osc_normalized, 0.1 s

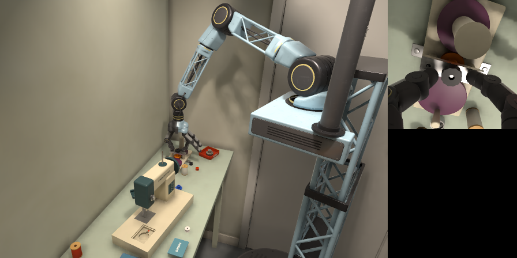R 700 -1 78, 1 0 -100, -83 -56 0, 37, tips 0 -31 176, 30 124 157, 0 29 178, -30 124 158. Camera -188 999 817, 56 -72 -42, -78 -63 3

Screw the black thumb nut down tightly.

[0.002, -0.002, -0.006, -0.003, 0.001, 0.139, 0.51, 0.000, 0.000, 0.000, 0.000, 0.000, 0.000, 0.000, 0.000, 0.000, 0.000, 0.000, 0.000]
